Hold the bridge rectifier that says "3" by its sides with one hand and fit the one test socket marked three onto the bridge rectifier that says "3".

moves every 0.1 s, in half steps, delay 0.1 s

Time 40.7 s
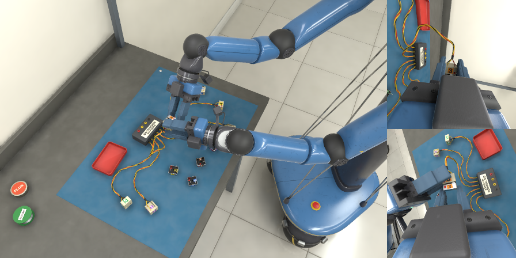C556 R485718401473578444423517561028e572695463 L478715394407516535488401511029e609727381

L510500509498490501500
L510500511500496500500
L508498512502510499500
hold
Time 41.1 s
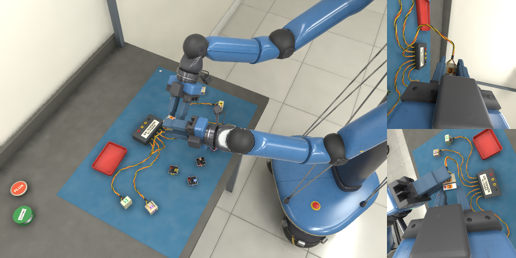C556 R485718401473578444423517561028e572694463 L478715394407516532487401511029e610727381

hold
hold
hold
L509500514501514497500
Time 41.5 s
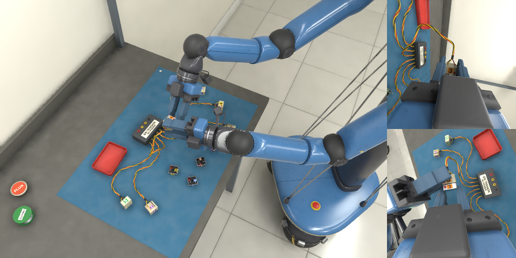C556 R485718400473578444423517561028e572695463 L478715394407516534487401511029e609727381

L510500516501518497500
L509500514502504499500
L510500511500492500500
L511500513500504500500
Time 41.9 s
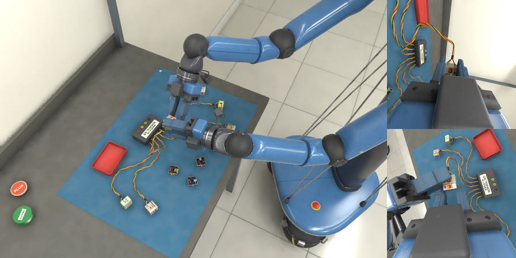C556 R485718401473578444423517561028e572695463 L478716394408516535487401511029e610727381

L509498514502518499500
L508500512501510497500
L510500509500496500500
hold
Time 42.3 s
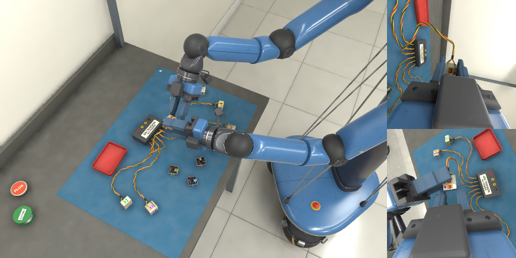C556 R485718401473578444423517561028e572695463 L478715394408516537487401511029e609727381

hold
hold
hold
L501500504
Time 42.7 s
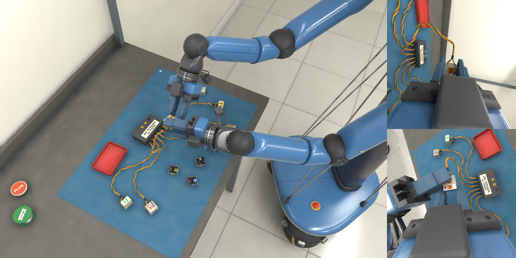C556 R485718401473578444423517561028e572695463 L479715394408516535488401511029e610727381

L497500497
L496500493
L495500491
L495500491
